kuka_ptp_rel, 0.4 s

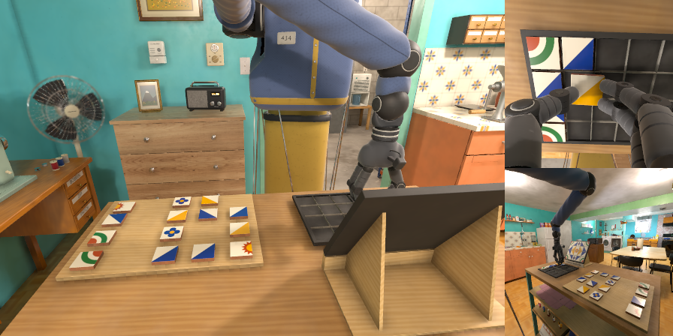R joints 97 -5 -117 106 -62 0 -83, 544 217 921, 0 1 -100, 21 -98 -1, 28, tips 0 -26 176, 15 25 178, -15 25 178. Torso joints 822. Camera 1231 1 1296, -91 -15 -39, -16 99 -2

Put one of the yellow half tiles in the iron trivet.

PTP_REL {A1 -0.80, A2 -1.93, A3 -0.40, A4 -1.24, A5 0.16, A6 -0.65, A7 -1.12}
GRIP(13.6)
